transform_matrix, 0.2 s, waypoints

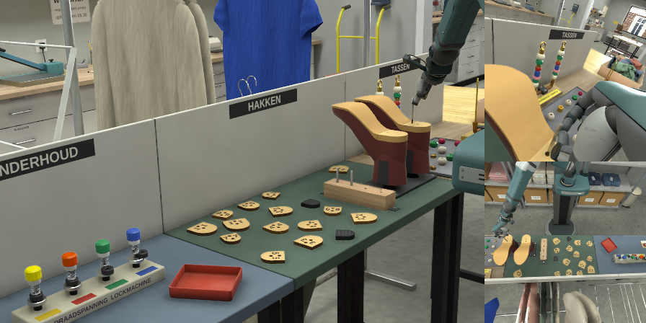R 562 -495 1032, 40 6 -91, 28 -96 6, 0, tips 17 35 107, 19 50 108, 7 46 62. Base. Camera -359 1305 1440, 64 -71 -28, -75 -66 -4
matrix: 0.872 0.284 0.399 0.562 0.285 -0.957 0.060 -0.495 0.399 0.061 -0.915 1.032; gripper: 0.000; thumb: 0.017 0.035 0.107; index: 0.019 0.050 0.108; middle: 0.007 0.046 0.062
base: 0.000 0.000 0.000

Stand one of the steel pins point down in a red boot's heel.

matrix: 0.874 0.282 0.397 0.562 0.283 -0.957 0.058 -0.495 0.396 0.062 -0.916 1.025; thumb: 0.018 0.044 0.102; index: 0.021 0.041 0.102; middle: 0.007 0.046 0.063
